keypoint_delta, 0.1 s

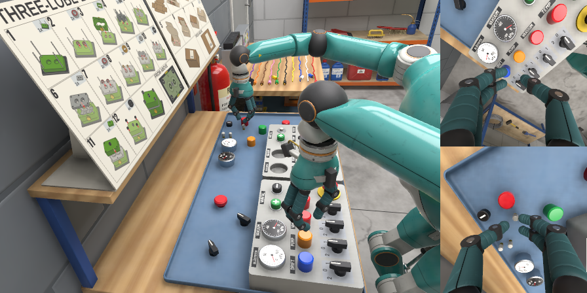R 41 557 1064, -1 100 0, 86 0 -52, 16, tips 0 -17 145, 12 16 147, -12 16 147. L 136 447 429, 0 100 0, 89 0 45, 21, tips 0 20 145, 12 -18 147, -12 -19 147. Base. Camera 1435, -4 54 84, 100 8 0

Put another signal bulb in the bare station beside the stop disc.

R500507500504499498496499502t500500500i500500500m500500500 L500500500505499502497499498t500500500i500500500m500500500
